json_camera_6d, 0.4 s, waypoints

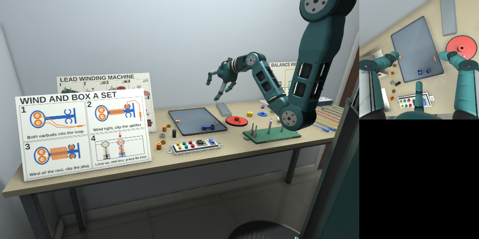R 184 -143 1010, -28 58 77, 71 66 -24, 98, tips 0 -57 152, 50 29 153, -49 28 153. Base. Camera 468, 1 -92 -40
{"arm": {"position": [0.184, -0.143, 1.010], "rotation": [0.645, -0.482, 0.593, 0.712, 0.660, -0.239], "gripper": 0.098, "thumb": [0.000, -0.057, 0.152], "index": [0.050, 0.029, 0.153], "middle": [-0.049, 0.028, 0.153]}, "base": [0.000, 0.000, 0.000]}

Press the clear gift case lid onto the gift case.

{"arm": {"position": [0.253, -0.138, 1.118], "rotation": [0.829, -0.421, 0.369, 0.524, 0.815, -0.246], "gripper": 0.098, "thumb": [0.000, -0.057, 0.152], "index": [0.050, 0.028, 0.153], "middle": [-0.049, 0.029, 0.153]}, "base": [0.000, 0.000, 0.000]}
